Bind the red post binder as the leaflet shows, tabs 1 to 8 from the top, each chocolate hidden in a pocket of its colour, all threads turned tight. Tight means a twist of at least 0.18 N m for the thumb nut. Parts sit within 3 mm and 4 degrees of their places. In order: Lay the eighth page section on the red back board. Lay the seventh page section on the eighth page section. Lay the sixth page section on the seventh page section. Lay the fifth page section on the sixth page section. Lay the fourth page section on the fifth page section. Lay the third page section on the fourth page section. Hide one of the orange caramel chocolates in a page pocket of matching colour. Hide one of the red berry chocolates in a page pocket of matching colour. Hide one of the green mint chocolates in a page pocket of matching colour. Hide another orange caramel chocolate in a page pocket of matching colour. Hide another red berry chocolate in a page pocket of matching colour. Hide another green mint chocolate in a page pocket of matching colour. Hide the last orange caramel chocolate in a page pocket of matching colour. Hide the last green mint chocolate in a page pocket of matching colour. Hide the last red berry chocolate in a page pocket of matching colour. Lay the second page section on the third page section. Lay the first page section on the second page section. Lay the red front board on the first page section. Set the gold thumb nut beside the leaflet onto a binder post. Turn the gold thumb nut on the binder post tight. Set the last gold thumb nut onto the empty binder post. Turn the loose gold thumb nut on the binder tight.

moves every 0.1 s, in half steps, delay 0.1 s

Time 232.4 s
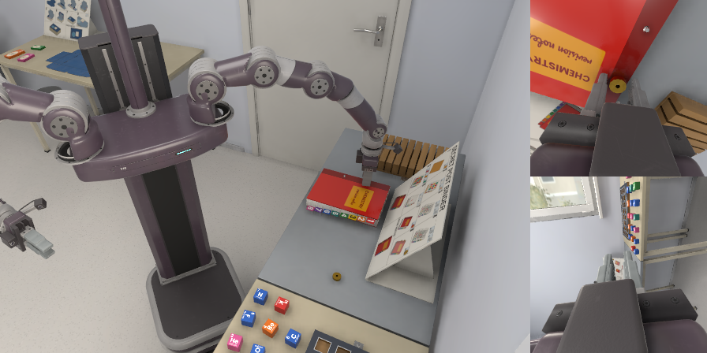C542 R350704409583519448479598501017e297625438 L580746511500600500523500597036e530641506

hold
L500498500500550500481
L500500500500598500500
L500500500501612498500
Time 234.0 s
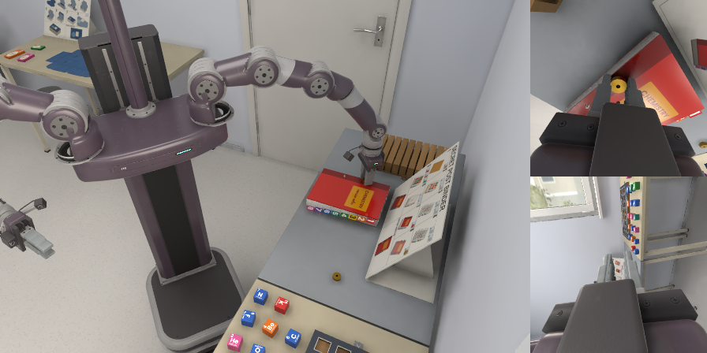C542 R350704409583519448479598501017e297625438 L580746511501600500506500400025e530641506

L498500499500614500500
L500500500500612500500
L500500500500612500500
L500500500501614498500
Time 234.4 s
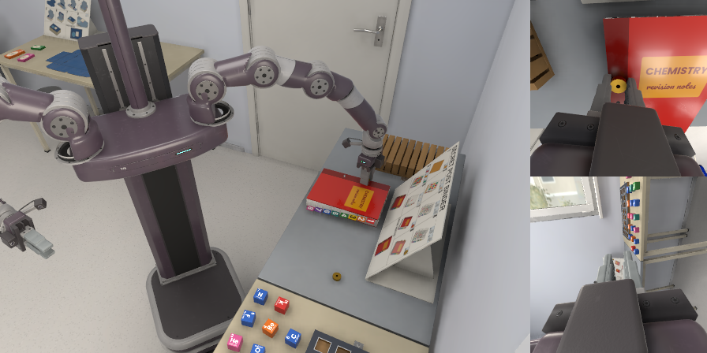C542 R350704409583519448479598501017e297625438 L580746511500600500428500430025e530641506

L500500500501614498500
L500500500501614498500
L500500500501612498500
L500500500501612498500
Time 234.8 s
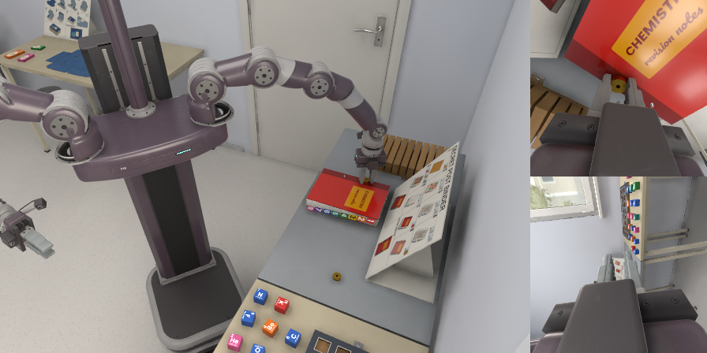C542 R350704409583519448479598501017e297625438 L580746511500600500400500500025e530642506

L500500500501614498500
L500500500501614498500
L500500500499606497500
L500500500499564497500
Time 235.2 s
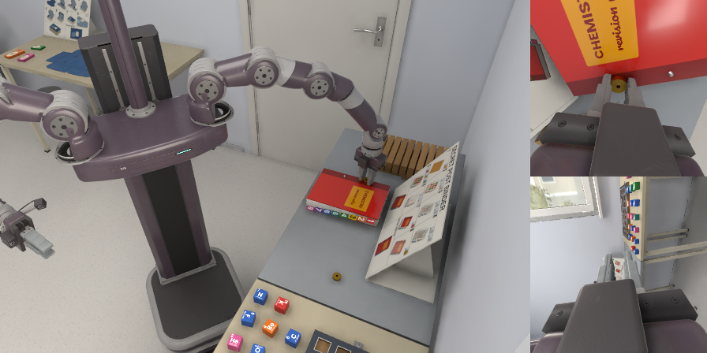C542 R350704409583519448479598501017e297625438 L580746511500600500435500576025e530642506

L500500500500520500500
L500500500500504500500
hold
hold
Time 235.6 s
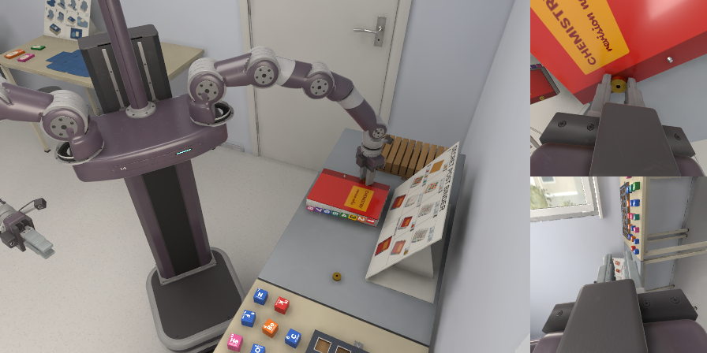C542 R350704409583519448479598501017e297625438 L580746511500600500459500591025e530641506

L500500500500452500511
L500500500500402500500
L500500500500388500500
L500498500500388500500
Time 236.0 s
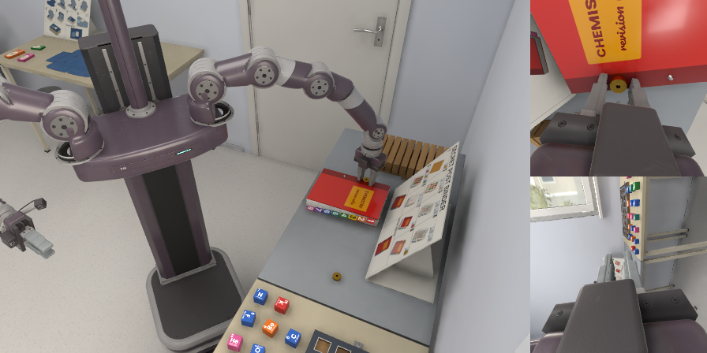C542 R350704409583519448479598501017e297625438 L580746511500600500422500563036e530642506

L498498499500386500500
L498498499500388500500
L500498500500388500500
L500498500499388502500
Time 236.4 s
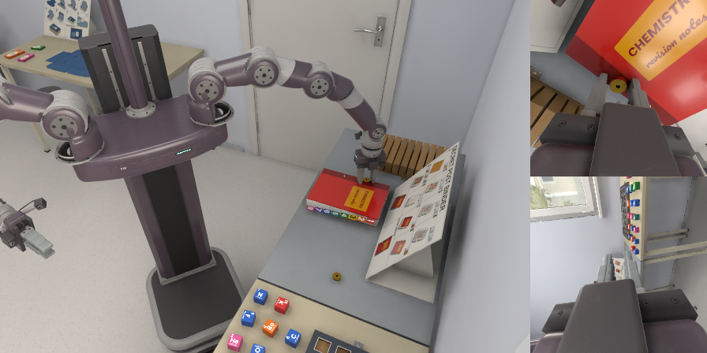C542 R350704409583519448479598501017e297625438 L580746511500600500402500481036e530641506

L500500500499388502500
L498500499500386500500
L498498499500388500500
L500498500500386500500
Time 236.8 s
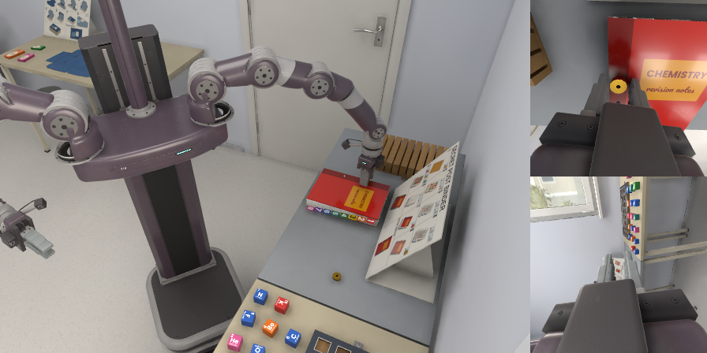C542 R350704409583519448479598501017e297625438 L580746511500600500450500413036e530642506

L500498500500386500500
L498498499500388500500
L498498499498388499500
L500500500498388499500
